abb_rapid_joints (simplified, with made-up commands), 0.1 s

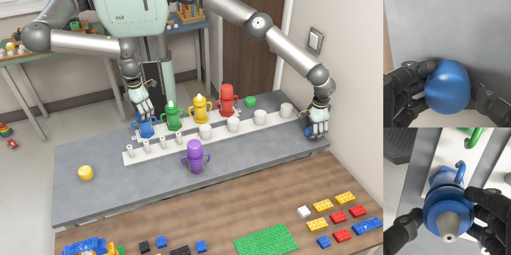R joints 90 11 -108 115 -73 -8 153, 373 -2 128, 1 1 -100, 77 64 1, 52, tips 0 -34 145, 23 28 146, 0 36 147, -23 27 146. L joints 69 52 -120 21 -56 36 86, 460 716 26, -1 0 -100, -98 -22 1, 43, tips 0 32 144, 23 -19 145, 0 -29 147, -23 -21 146. Torso joints 819. Base. Camera 1355 237 933, -73 -2 -68, 4 100 -7
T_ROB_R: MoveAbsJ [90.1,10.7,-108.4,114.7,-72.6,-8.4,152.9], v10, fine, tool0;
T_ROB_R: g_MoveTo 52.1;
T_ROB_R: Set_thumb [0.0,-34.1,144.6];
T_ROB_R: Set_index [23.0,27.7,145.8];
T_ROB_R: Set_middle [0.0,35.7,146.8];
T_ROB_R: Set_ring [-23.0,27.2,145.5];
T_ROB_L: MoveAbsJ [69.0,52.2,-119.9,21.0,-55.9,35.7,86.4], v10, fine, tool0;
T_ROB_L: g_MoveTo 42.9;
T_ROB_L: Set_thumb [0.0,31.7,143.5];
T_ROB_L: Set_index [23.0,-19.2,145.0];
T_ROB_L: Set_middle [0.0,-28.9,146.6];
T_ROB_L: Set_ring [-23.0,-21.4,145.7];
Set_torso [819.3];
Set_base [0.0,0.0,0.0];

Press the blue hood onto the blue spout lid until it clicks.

T_ROB_R: MoveAbsJ [89.7,10.8,-108.1,114.5,-72.7,-8.5,155.2], v20, fine, tool0;
T_ROB_R: g_MoveTo 36.6;
T_ROB_R: Set_thumb [0.0,-9.1,137.5];
T_ROB_R: Set_index [23.0,19.5,143.9];
T_ROB_R: Set_middle [0.0,17.0,142.9];
T_ROB_R: Set_ring [-23.0,19.0,143.6];
T_ROB_L: MoveAbsJ [68.9,52.1,-120.2,20.8,-55.7,36.0,86.5], v20, fine, tool0;
T_ROB_L: g_MoveTo 28.0;
T_ROB_L: Set_thumb [0.0,-11.6,122.8];
T_ROB_L: Set_index [23.0,2.0,136.4];
T_ROB_L: Set_middle [0.0,5.9,132.6];
T_ROB_L: Set_ring [-23.0,5.4,133.8];
Set_base [0.1,0.1,0.0];
